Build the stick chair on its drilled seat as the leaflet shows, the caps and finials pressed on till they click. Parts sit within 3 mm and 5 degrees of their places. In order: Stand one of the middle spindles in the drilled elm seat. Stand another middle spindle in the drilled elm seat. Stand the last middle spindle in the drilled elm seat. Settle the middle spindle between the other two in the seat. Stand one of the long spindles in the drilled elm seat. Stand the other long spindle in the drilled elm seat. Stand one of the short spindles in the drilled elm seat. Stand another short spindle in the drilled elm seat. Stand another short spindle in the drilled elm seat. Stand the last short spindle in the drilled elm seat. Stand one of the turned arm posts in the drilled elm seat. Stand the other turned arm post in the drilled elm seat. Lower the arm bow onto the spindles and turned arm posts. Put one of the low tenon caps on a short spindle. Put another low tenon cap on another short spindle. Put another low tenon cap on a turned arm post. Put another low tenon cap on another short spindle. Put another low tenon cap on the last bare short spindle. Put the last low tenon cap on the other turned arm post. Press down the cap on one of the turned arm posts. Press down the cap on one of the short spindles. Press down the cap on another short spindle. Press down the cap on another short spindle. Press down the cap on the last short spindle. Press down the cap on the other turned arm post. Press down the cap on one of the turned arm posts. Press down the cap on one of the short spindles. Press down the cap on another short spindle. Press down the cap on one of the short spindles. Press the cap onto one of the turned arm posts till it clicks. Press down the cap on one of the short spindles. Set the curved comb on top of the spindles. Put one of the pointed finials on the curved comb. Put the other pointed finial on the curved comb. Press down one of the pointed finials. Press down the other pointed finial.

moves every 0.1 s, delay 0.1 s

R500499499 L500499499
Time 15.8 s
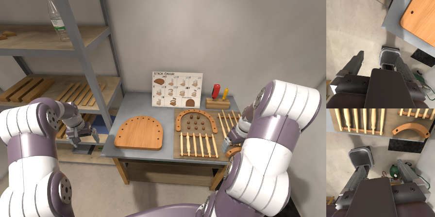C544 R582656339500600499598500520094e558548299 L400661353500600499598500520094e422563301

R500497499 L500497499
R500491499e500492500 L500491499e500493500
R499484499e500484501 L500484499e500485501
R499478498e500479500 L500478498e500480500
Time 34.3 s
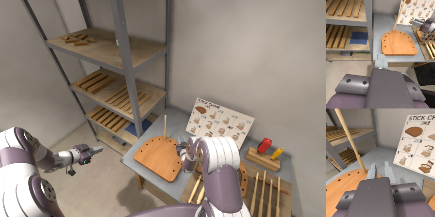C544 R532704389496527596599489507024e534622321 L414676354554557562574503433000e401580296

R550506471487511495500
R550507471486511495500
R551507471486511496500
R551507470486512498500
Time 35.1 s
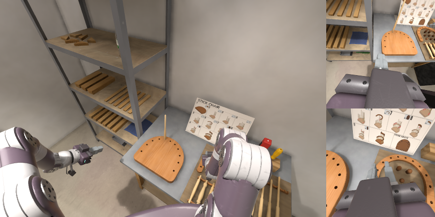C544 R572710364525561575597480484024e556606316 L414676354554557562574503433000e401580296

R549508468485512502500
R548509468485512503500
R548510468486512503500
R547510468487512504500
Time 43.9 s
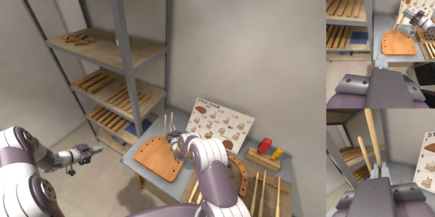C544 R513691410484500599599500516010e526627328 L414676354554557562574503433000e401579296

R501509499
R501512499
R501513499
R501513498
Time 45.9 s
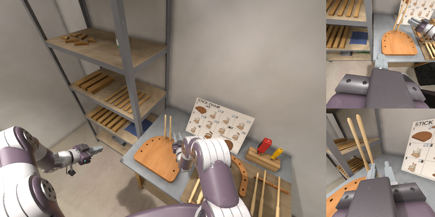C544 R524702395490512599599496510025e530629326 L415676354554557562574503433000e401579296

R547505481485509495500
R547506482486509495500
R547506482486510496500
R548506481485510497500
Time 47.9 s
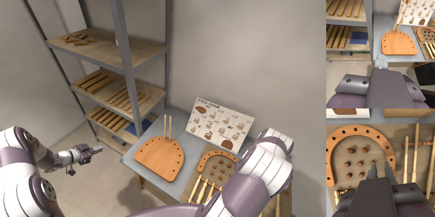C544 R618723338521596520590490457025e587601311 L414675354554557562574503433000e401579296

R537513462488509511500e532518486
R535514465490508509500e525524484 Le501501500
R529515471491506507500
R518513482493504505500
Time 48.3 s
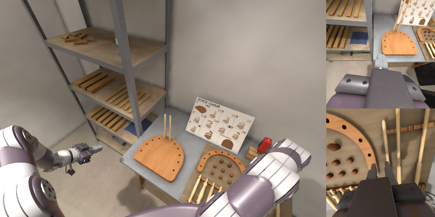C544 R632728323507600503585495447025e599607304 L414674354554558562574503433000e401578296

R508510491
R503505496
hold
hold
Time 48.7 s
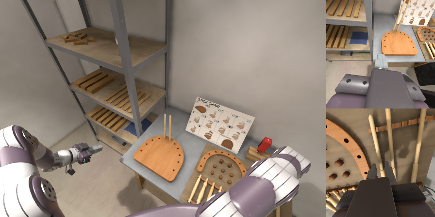C544 R636732319504600498584496446025e602615302 L414674355554558562574503433000e401578296

hold
hold
R499499499
R498499500
hold
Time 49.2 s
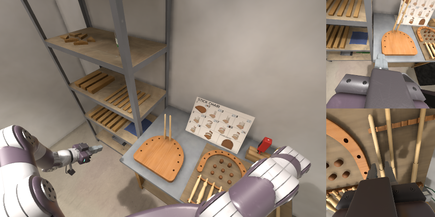C544 R636732319504600498584495446025e602615302 L414674355554557562574503433000e401578296

hold
hold
R500508498
R500518498
R500520498
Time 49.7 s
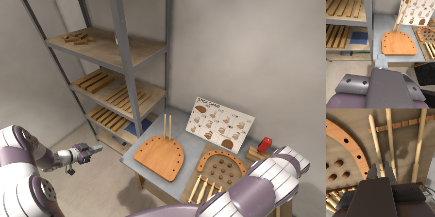C544 R636733319504600498584495446025e602617302 L414674355554557562574503433000e401578296

R500516498500500500500
R500508499
hold
hold
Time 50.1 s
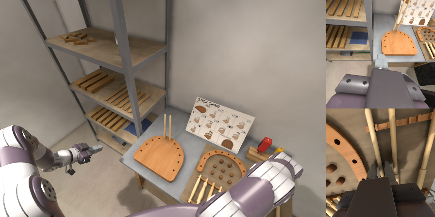C544 R636740319503600498584496446025e601624301 L414674354554558562574503433000e401578296

hold
hold
R499499499500500500475
hold
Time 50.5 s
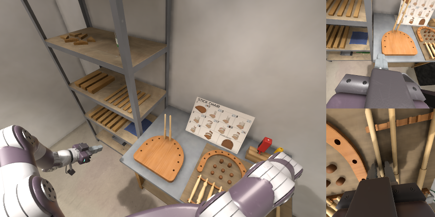C544 R636740319504600498584496446025e602624302 L414674355554557562574503433000e401578296

hold
hold
R499495499
R499487499
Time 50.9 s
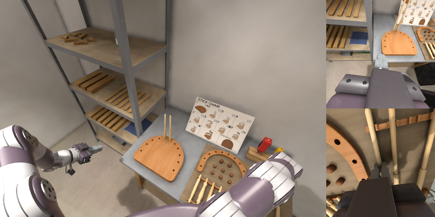C544 R636740319504600498584495446009e601624302 L414674355554557562574503433000e401578296

R496477503501499499500
R490467509504498497500
R481463517507496495500
R474464525509494492500
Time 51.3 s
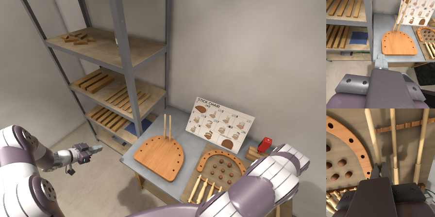C544 R632729322508600502585494447009e600613303 L414674354554557562574503433000e401578296

R471468529510494491500
R472472529509494492500
R474474528509494492500
R474476528509494492500
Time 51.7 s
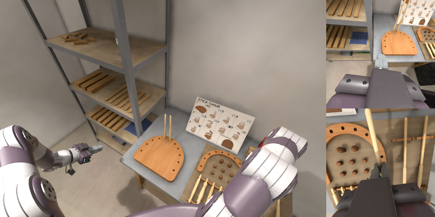C544 R622716334521596517588489454009e592597308 L414674354554557562574503433000e401578296

R472477528510493493500
R474480523509494494500
R481486516507496496500
R489491510505497497500
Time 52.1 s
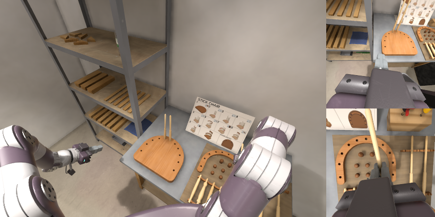C544 R611707345529590531590485460009e582589312 L414674354554557562574503433000e401578296

R489493509504497498500
R488492510505497498500
R488492510505497498500
R488491509505497498500
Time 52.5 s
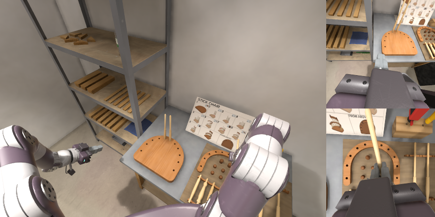C544 R606704350531587539591484463009e577587314 L414674354554557562574503433000e401578296

R481488515507496497500
R469482524512493495500
R460479528515491495500
R457480528516491495500
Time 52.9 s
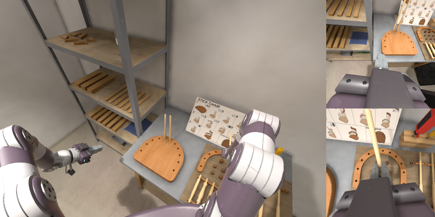C544 R595697359533578553593483468009e570585316 L414674354554557562574503433000e401578296

R456482526517490496500
R456483524517490497500
R456485523517490499500
R455486522517490500500
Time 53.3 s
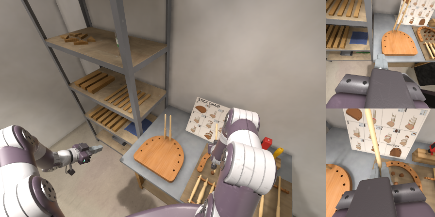C544 R576690371528561574596484477009e559586320 L414674354554557562574503433000e401578296

R454488520517489500500
R454490518517489501500
R454491517517490502500
R454493515516490503500
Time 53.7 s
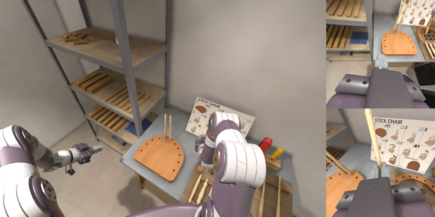C544 R556685380515540590599489488009e548592323 L414674354554557562574503433000e401578296

R453495515516489503500
R453497515516489504500
R455500516516490505500
R456502518516490505500
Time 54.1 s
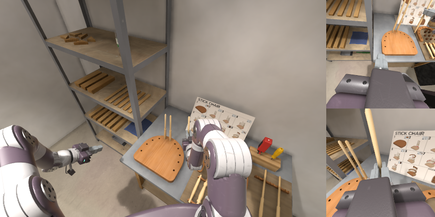C544 R536683388500518598600495501009e538603326 L414674354554557562574503433000e401578296

R464505522512492505500
R475508527508495504500
R486510523504497502500
R494510513
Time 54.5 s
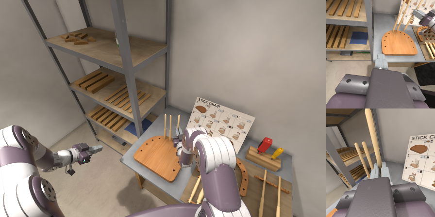C544 R522686399490500599599500510009e530618328 L414674354554557562574503433000e402578296

R499507505e504518472 Le500501502
R501503501500500500500
hold
hold
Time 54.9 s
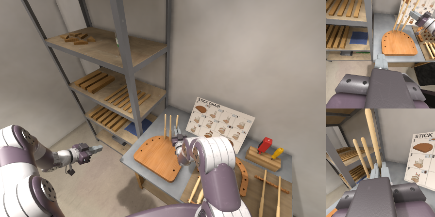C544 R521689402489500599599500511009e530624322 L414674354554557562574503433000e401578296

hold
hold
hold
R502499499
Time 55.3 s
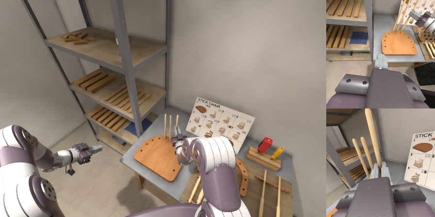C544 R521689402489500599599500511009e530624321 L414674354554557562574503433000e401578296

hold
hold
hold
R501503500
R501506499
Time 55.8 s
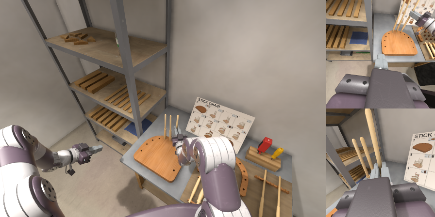C544 R521689402489500599599500511009e530625321 L414674354554557562574503433000e401578296

R501508498
R501510498
R501512499
R501513499
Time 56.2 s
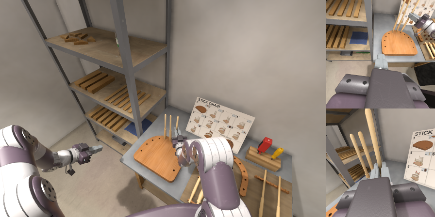C544 R521693402489500599599500511009e531629321 L414674354554557562574503433000e401578296

R501513499
R501511499
R501506498
hold
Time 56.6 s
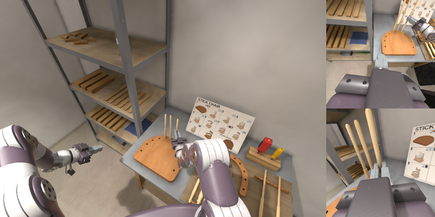C544 R522699402489500599599500511009e531635321 L414674354554557562574503433000e401578296

hold
hold
R500501499499500500518
hold
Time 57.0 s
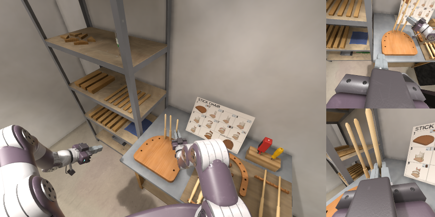C544 R522699402489499599599500511009e531635321 L414674354554557562574503433000e401578296

R501500499
hold
R501498495
R502498488
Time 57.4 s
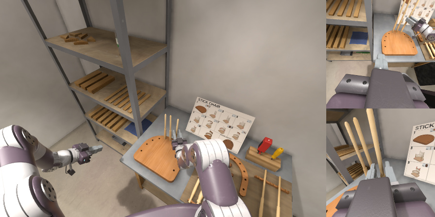C544 R522700402489500599599500511027e531635321 L414674354554557562574503433000e401578296

R503495480498500499500
R503489473496500497500
R503480471493500495500
R502472473489499493500
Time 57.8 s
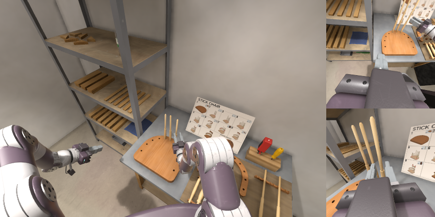C544 R522696392489506599599498511027e531629319 L414674354554557562574503433000e401578296

R501469475486498492500
R500470476485498491500
R498472480485497491500e498441495 Le500500499
R495473488486496491500
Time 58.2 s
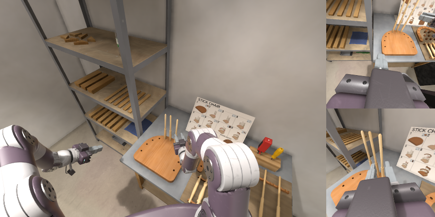C544 R522684381488529595598488516027e531603315 L414674354554557562574503433000e401578296

R493475500486496491500
R492478511485496492500
R492479518484495492500
R494480520484495491500
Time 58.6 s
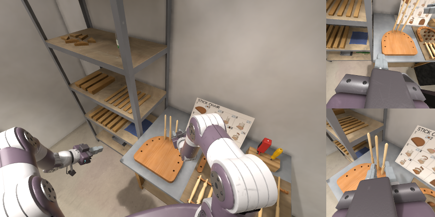C544 R519675382487551585595480526027e530583312 L414676354554557562574503433000e402580296

R495481520485495491500
R495483519485495492500
R495485520484495493500
R495488520484494493500
